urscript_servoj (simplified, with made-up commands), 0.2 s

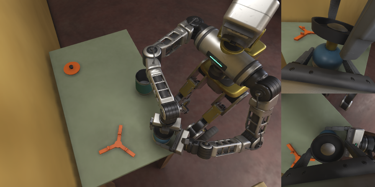R joints 92 -5 -84 66 -91 96 -152, 459 87 111, 0 0 -100, -68 74 0, 104. L joints 7 27 -13 111 -99 53 -49, 458 87 35, 46 -84 -28, -88 -48 0, 89. Torso joints 305. Base. Camera 711 265 961, -28 -41 -87, -82 57 0
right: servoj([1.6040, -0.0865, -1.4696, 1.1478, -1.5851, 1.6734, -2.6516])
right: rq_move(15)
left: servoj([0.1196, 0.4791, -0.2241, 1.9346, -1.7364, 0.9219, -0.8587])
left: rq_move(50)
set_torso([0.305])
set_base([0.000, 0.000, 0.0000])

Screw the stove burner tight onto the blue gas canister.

right: rq_move(107)
left: servoj([0.1182, 0.4778, -0.2233, 1.9343, -1.7339, 0.9195, -0.8636])
left: rq_move(73)
